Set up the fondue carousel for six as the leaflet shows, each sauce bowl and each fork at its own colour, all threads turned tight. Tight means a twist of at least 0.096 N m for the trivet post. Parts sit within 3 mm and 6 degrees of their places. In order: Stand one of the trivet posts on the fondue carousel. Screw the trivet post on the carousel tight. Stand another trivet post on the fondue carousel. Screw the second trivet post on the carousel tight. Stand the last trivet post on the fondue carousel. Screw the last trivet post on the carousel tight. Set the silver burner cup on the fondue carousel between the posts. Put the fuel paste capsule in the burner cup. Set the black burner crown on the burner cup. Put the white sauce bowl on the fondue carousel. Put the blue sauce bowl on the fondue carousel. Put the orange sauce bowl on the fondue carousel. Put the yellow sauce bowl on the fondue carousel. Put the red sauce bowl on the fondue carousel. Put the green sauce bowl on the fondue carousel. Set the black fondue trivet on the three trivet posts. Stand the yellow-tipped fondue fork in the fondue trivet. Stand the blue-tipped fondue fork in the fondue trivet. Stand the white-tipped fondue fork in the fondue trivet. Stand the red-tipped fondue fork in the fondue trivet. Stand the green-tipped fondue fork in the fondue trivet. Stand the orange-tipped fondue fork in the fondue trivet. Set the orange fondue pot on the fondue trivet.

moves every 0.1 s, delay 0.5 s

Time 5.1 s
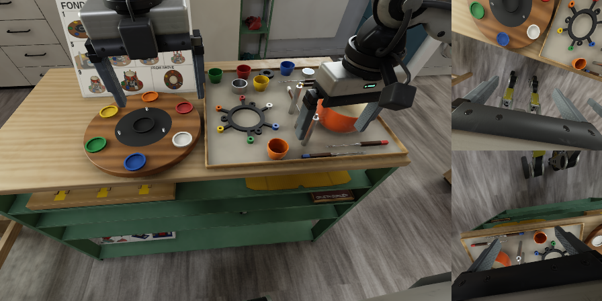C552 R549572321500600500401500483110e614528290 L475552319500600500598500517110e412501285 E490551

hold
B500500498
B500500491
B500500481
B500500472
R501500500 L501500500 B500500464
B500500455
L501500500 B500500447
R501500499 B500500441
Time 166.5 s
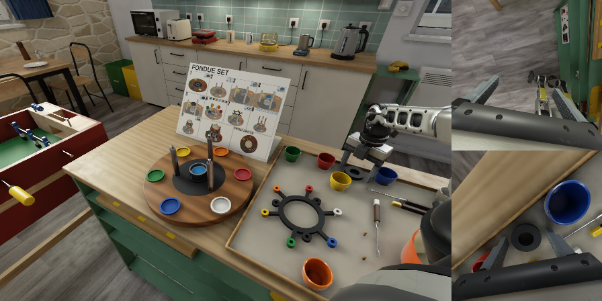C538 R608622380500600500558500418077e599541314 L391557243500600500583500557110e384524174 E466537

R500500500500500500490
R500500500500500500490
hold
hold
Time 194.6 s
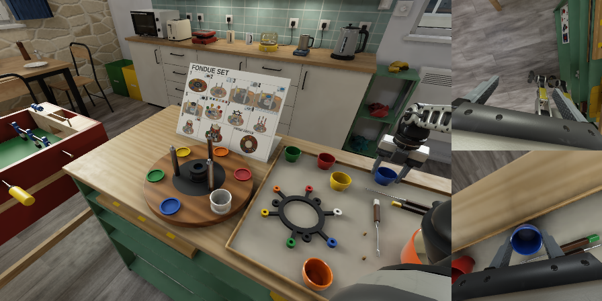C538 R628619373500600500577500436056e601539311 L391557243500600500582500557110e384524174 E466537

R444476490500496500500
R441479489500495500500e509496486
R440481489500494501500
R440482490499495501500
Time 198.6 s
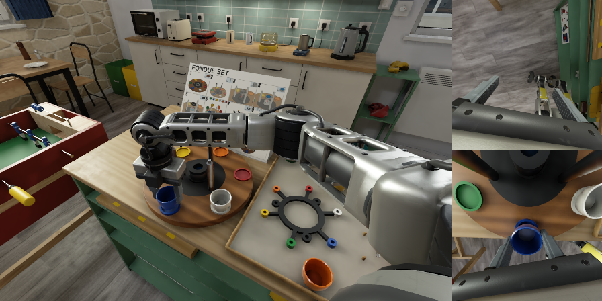C538 R462611344500600500597500476055e533553333 L391558243500600500582500557110e384524174 E466537

R500505500
R500505500
R500504500
hold
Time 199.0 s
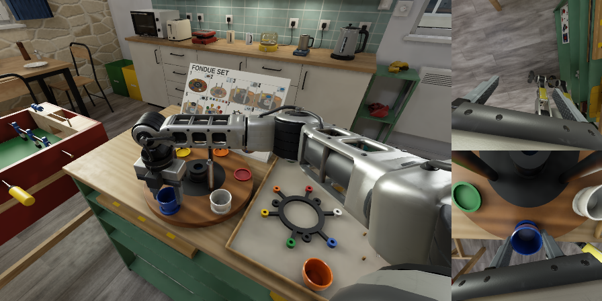C538 R462613344500600500597500476055e533554333 L391558243500600500582500557110e384524174 E466537

hold
hold
hold
R500501500500500500516
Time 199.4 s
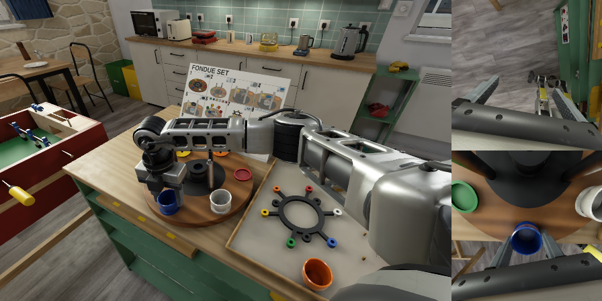C538 R462615344500600500597500476055e533555333 L391558243500600500582500557110e384524174 E466537

hold
hold
hold
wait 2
R500491500
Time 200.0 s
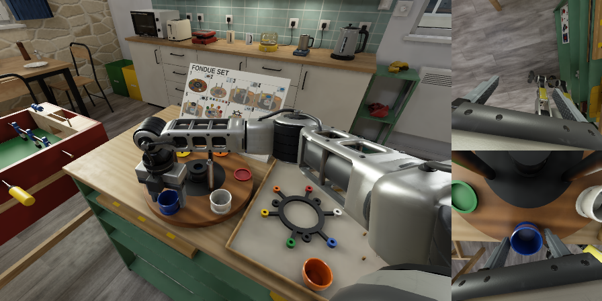C538 R462615344500600500597500476071e533555333 L391558243500600500582500557110e384524174 E466537

R500480500
R504469500500498500500
R512466499500495501500
R526477498502484504500
R539491496504473506500
R549499493505468507500e564493498
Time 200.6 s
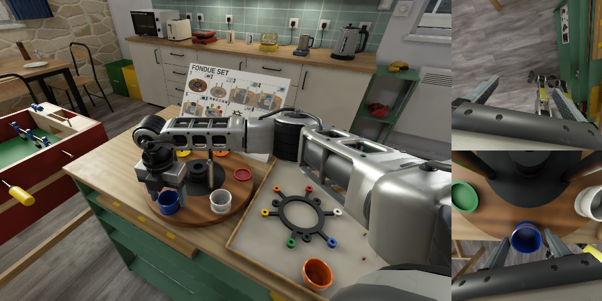C538 R462611344500600500597500476071e533553333 L391558243500600500582500557110e384524174 E466537

R553500488505468507500
R554500483504469507500
R552500481504470506503
R545500481504469506500
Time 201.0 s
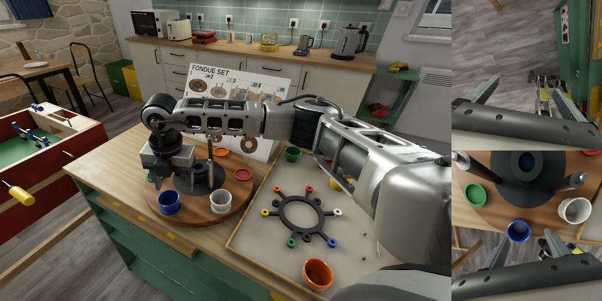C538 R472602343494600503600506499071e547549335 L391558243500600500583500556110e384524174 E466537

R537500482504468507500
R534500482504467507500
R535499480505467507500
R537499478505467507500
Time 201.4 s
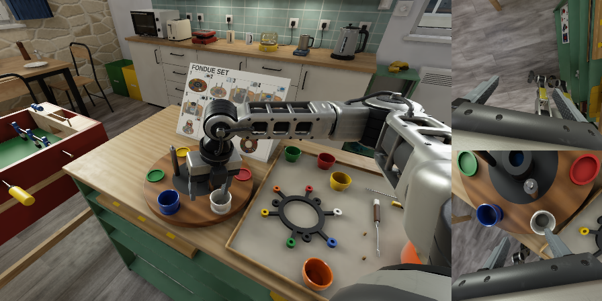C538 R495601337482598505588514545074e577545329 L391557243500600500583500557110e384524174 E466537

R538500476505466507500
R538500474505466508500
R539499473505466508500
R537500474505466507500e519479458
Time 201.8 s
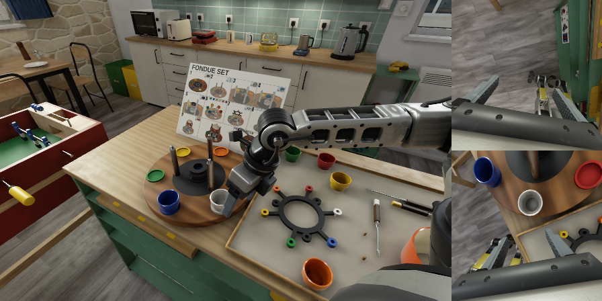C538 R511601329470595500555517582074e598538315 L391557243500600500582500557110e384524174 E466537

R534501476505467507500e513487463
R532503477504468507500
R531505479504470506503
R532511479504474505500
